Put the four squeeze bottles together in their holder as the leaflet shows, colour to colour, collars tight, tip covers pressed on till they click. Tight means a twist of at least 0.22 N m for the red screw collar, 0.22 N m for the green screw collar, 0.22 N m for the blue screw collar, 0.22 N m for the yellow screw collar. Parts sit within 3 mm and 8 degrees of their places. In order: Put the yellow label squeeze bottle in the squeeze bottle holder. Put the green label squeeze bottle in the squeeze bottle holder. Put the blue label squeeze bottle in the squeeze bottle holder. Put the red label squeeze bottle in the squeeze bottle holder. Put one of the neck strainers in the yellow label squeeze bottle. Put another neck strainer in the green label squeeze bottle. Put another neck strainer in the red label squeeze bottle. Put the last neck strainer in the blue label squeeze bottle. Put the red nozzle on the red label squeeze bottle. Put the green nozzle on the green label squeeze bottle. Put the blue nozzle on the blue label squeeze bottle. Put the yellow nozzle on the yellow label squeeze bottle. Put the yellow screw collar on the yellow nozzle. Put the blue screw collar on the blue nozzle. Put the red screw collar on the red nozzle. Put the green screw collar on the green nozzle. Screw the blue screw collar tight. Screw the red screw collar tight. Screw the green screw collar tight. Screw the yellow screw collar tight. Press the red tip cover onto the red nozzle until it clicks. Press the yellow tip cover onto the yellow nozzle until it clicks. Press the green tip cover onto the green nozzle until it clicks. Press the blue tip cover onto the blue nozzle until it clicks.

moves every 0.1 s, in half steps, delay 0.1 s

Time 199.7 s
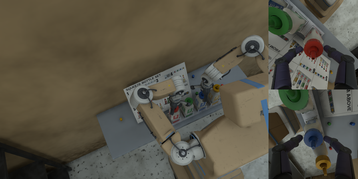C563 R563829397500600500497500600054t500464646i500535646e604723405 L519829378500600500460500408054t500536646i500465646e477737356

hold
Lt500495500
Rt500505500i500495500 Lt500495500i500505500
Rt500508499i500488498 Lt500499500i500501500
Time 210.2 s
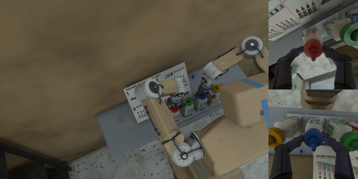C563 R563830397500600500402500479042t500471646i500529646e608738413 L519830378499600500597501477042t500529645i500471646e485723357

R502502498502568500500 L500500498500568500500
L502500500500530500500
hold
hold
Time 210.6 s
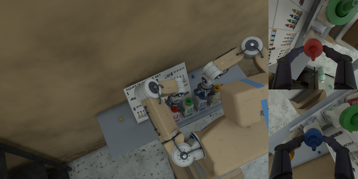C563 R564830397500600501402500518042t500471646i500529646e609739413 L519830378499600500581500441042t500530646i500471646e485723357

R500500498500480500500 L502502500500480500500
R500500498500462500500t500518495i500474492 L502502500500460500500t500482495i500526491
R500502498500470500500t500506499i500491498 L502500500500466500500t500494499i500509498
R502502498500488500500t500499500i500501500 L502502500t500501500i500499500
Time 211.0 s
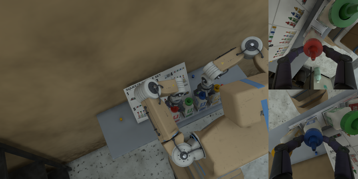C563 R563830397500600500400500504042t500471646i500529646e608738413 L519830378500600500588500453042t500530646i500471646e485724357

Rt500497500i500503500 Lt500503500i500497500
Rt500495500i500505500 Lt500505500i500496500
Rt500494500i500505500 Lt500506500i500495500
Lt500504500
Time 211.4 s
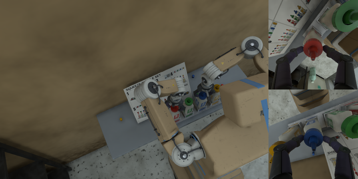C563 R564830397500600500400500499048t500468646i500533646e608738413 L519830378500600500591500458048t500533646i500468646e485724357

Rt500498500
hold
hold
R500484498e502480498 L500484498
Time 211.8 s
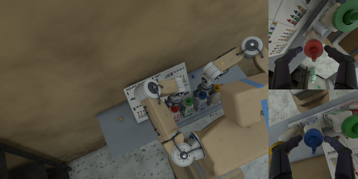C563 R564830397500600500400500499056t500463646i500536646e608738413 L519830378500600500591500458056t500537646i500464646e485724357

R502470498500494500500 L502468498502492500500
R508466497500462500500 L504464496502460500500
R514470495500428500500 L509470493500426500500
R521478494500406500500 L515476493500406500500
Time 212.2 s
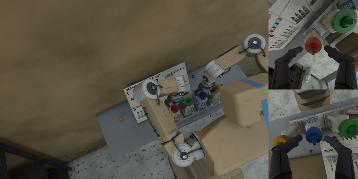C563 R564825397500600500402500481056t500463646i500536646e609733413 L519824378500600500597500476056t500537646i500464646e484721355

R525486494500400500500e518468500 L519480494500400500500
R527492494500400498500e518468500 L520486496500398500500
R526494496500398498500e514472497 L522490496500396500500
R524496500500400498500e516476499 L522496500500398500500
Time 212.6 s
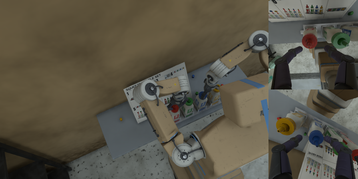C563 R569821396500600501438501422056t500463646i500536646e613727413 L523820377500600500589500546056t500537646i500464646e484720355

R524496502500398500500e518478500 L524498502500398500500
R524496502500396500500e518478500 L522498502500396500500
R524498502500398500500e516480499 L522498502500398500500
R522500504500398498500e514482499 L522500504500398500500
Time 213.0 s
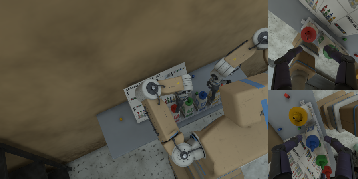C563 R574820397500600501507501400056t500463646i500536646e616722412 L527819378500600500535500594056t500537646i500464646e486722357

R522498504500398498500e514482497 L522502504500398500500
R522498504500400500500e516482497 L520502502500398500500
R522498502500398500500 L520500502500396500500
R522498502500398500500 L520502504500398500500
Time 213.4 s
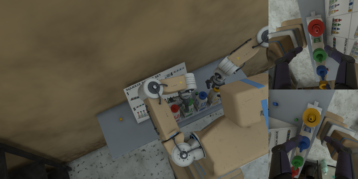C563 R579820398500600500577500437056t500463646i500536646e620718412 L532819379500600500455500589056t500537646i500464646e489726359

R522500504500398498500 L522502504500398500500
R522500504500398500500 L522502504502398500500e519500508
R522498504500400500500 L520502504502398500500e524492506
R524498506500400500500 L520502506500400500500e520496506
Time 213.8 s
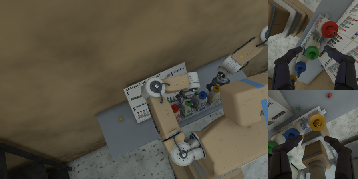C563 R583819399500600500600500496056t500463646i500536646e623716412 L535819380500600500411500545056t500537646i500464646e491728361

R521500508500398500500 L521502508500398498500
R517502512500398500500e510486495 L521502510500398500500e520502506
R513502517500398500500 L517504512500398500500e520498506
R504504522500400500500 L513504517500400500500e517508508
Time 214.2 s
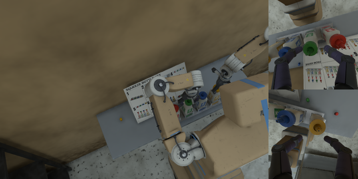C563 R587819401500600500577500564056t500463646i500536646e626713412 L540819383500600500404500473056t500537646i500464646e495728363

R498506524500400500500e507512509 L508506521500400500500e512508505
R494514520502408500500e501520510 L502512520502404500500e512504505
R495518514502420500500 L501518514502416500500e506510505
R495514506502450500500 L499514506502448500500
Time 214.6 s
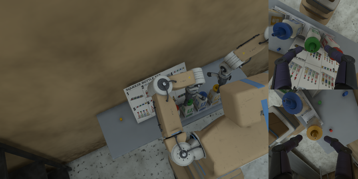C563 R586821406500600500520500598056t500463646i500536646e627714413 L541821387500600500444500417056t500537646i500464646e498729364

R498506500500480500500 L500508500500480500500
R500502498500496500500 L500502498
hold
R500502498
hold
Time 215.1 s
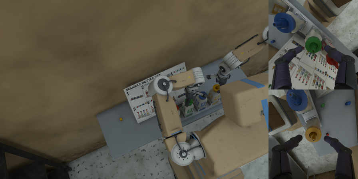C563 R586822407500600500504500600056t500463646i500536646e626715413 L541822388500600500457500410056t500537646i500464646e499731364

R500504498 L500504498
R500506496 L500506496
R500516496 L500514496
R500528498 L498526496
R500530500 L500530498
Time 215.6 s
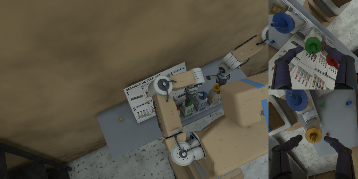C563 R586824407500600500505500600056t500463646i500536646e625716413 L541824387500600500457500410056t500537646i500464646e499732365

R500522498 L500522498
R500512496 L502512498
L500506498
hold
